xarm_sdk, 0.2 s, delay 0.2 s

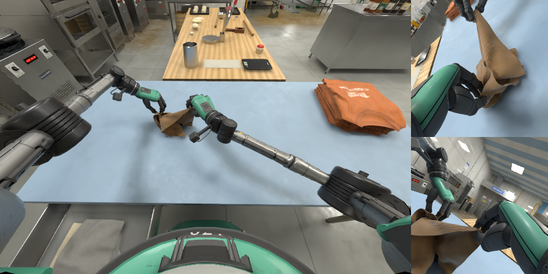R 563 63 943, 59 44 -68, 60 32 73, 0, tips 17 44 122, 21 56 125, 4 55 124, -12 52 122, -28 54 110. L 622 234 867, 0 -7 -100, -17 98 -7, 4, tips 15 -39 123, 21 -58 125, 4 -58 125, -13 -57 122, -28 -60 109. Base. Head 0 48. Camera 113 0 1334, 61 0 -80, 0 -100 0
right.set_servo_cartesian([563.4, 63.3, 943.0, 132.6, -3.9, 122.6])
right.set_gripper_position(0)
right.move_thumb(16.6, 44.0, 121.6)
right.move_index(21.5, 56.3, 125.2)
right.move_middle(4.0, 55.0, 123.9)
right.move_ring(-12.2, 52.1, 121.9)
right.move_little(-27.9, 54.0, 109.6)
left.set_servo_cartesian([621.6, 233.7, 867.2, -176.2, -0.8, -170.4])
left.set_gripper_position(36)
left.move_thumb(15.4, -39.0, 123.4)
left.move_index(20.9, -58.4, 125.1)
left.move_middle(4.1, -57.7, 124.7)
left.move_ring(-12.9, -57.4, 121.8)
left.move_little(-27.7, -59.6, 109.5)
base.move(0.0, 0.0, 0.0)
head.move(0.0, 48.0)

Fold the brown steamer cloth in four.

right.set_servo_cartesian([582.0, 64.1, 962.0, 133.1, -4.7, 129.8])
right.move_thumb(17.2, 53.0, 117.9)
right.move_index(20.4, 48.1, 122.0)
right.move_middle(4.1, 53.5, 123.2)
right.move_little(-27.8, 54.0, 109.6)
left.set_servo_cartesian([621.5, 233.8, 869.7, -176.3, -0.8, -170.5])
left.set_gripper_position(180)
left.move_thumb(14.8, -27.4, 124.5)
left.move_index(20.9, -65.4, 125.3)
left.move_middle(4.0, -65.4, 125.3)
left.move_ring(-12.9, -66.8, 121.8)
left.move_little(-27.6, -68.5, 109.5)
base.move(0.1, 0.0, 0.0)
